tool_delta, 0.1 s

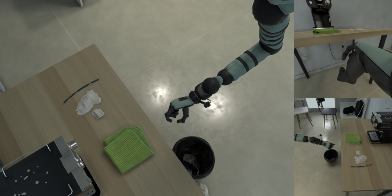R 123 1244 449, -26 72 -64, -96 -26 10, 12, tips 15 27 109, 23 65 110, 5 43 74, -11 40 66, -27 38 59. Base. Camera 1900, 0 91 42, 100 0 0

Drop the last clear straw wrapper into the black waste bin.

R517541468493498503501t500500500i500500500m500500500r500500500l501500500
